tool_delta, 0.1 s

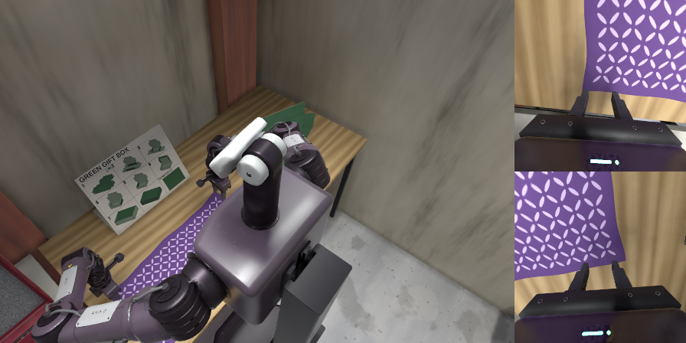R -151 1213 878, -2 100 2, -71 -3 70, 42. L -509 1230 439, -2 100 2, 79 2 -61, 42. Base. Camera 2073, 1 77 64, 100 -1 0

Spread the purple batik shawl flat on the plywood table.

R491526527502499493500 L497492522498500503500 B500500500
